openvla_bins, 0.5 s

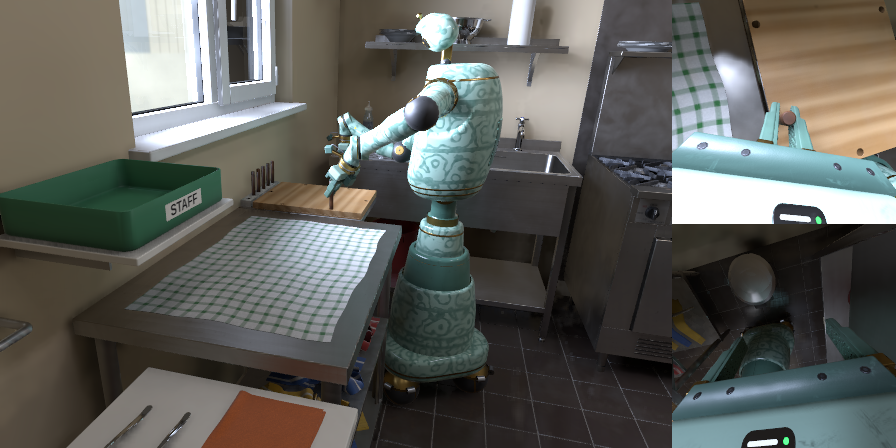R 43 -257 2230, -3 94 34, 26 -32 91, 110. L -20 -107 1658, -46 64 61, 63 -25 73, 14. Base. Camera 1413, 3 -94 -34

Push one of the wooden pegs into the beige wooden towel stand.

128 128 128 128 128 128 255 128 134 130 128 128 128 29 128 128 128
